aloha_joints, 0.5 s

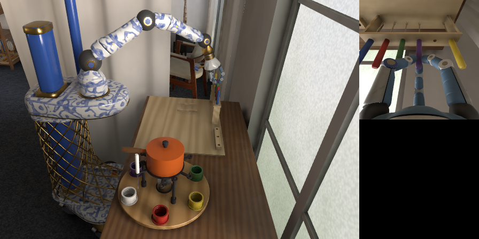R joints -24 51 -8 65 -2 43 -39, 712 205 205, 38 0 -92, 45 87 19, 10, tips 0 -14 146, 11 7 146, -10 6 146. Torso joints 577. Base. Camera 556 -1214 840, -3 84 -54, 100 7 5
[-0.424, 0.887, -0.137, 1.128, -0.038, 0.759, -0.681, 0.07, 0.000, -0.014, 0.146, 0.011, 0.007, 0.146, -0.010, 0.006, 0.146, 0.577, 0.000, 0.000, 0.000]

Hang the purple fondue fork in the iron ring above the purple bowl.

[-0.440, 0.813, -0.142, 1.202, -0.045, 0.760, -0.673, 0.00, 0.000, -0.003, 0.141, -0.003, -0.002, 0.139, 0.002, -0.001, 0.139, 0.577, 0.000, 0.000, 0.000]
